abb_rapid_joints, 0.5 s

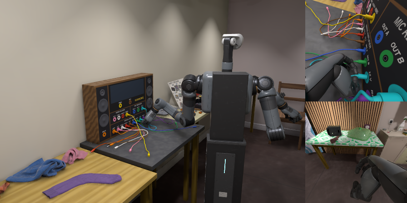R joints -26 13 9 136 -24 -104 124, 308 -498 136, 49 -24 -84, -61 -78 -13, 10, tips 17 28 107, 26 65 109, 6 44 75, -13 40 67. L joints 14 0 39 87 -42 -84 159, 409 618 35, 47 61 -64, 86 -15 49, 0, tips 17 -38 106, 25 -55 109, 6 -44 69, -13 -40 61. Torso joints 703. Base. Camera -1494 159 702, 95 19 -25, 19 -98 -1
T_ROB_R: MoveAbsJ [-25.8,13.3,9.2,136.4,-23.8,-103.7,124.2], vmax, fine, tool0;
T_ROB_R: g_MoveTo 10.3;
T_ROB_R: Set_thumb [16.9,27.6,107.4];
T_ROB_R: Set_index [25.6,65.0,108.9];
T_ROB_R: Set_middle [5.6,43.7,75.1];
T_ROB_R: Set_ring [-13.1,40.3,67.1];
T_ROB_L: MoveAbsJ [13.6,0.2,38.9,87.0,-41.6,-83.7,159.1], vmax, fine, tool0;
T_ROB_L: g_MoveTo 0.0;
T_ROB_L: Set_thumb [16.7,-38.3,105.9];
T_ROB_L: Set_index [24.7,-55.1,109.1];
T_ROB_L: Set_middle [5.6,-43.9,68.8];
T_ROB_L: Set_ring [-13.2,-40.3,60.8];
Set_torso [702.8];
Set_base [0.0,0.0,0.0];

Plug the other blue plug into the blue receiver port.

T_ROB_R: MoveAbsJ [-25.6,13.3,8.8,136.4,-24.1,-104.0,124.3], vmax, fine, tool0;
T_ROB_R: g_MoveTo 10.1;
T_ROB_R: Set_thumb [17.6,27.3,107.6];
T_ROB_R: Set_index [25.9,65.2,108.9];
T_ROB_R: Set_middle [5.6,44.3,75.3];
T_ROB_R: Set_ring [-13.1,40.0,67.7];
T_ROB_L: MoveAbsJ [14.7,1.8,39.2,84.6,-40.9,-82.7,159.1], vmax, fine, tool0;
T_ROB_L: g_MoveTo 0.4;
T_ROB_L: Set_thumb [20.1,-51.6,98.6];
T_ROB_L: Set_index [23.7,-38.2,97.7];
T_ROB_L: Set_middle [5.6,-45.1,64.0];
T_ROB_L: Set_ring [-13.2,-41.3,57.3];
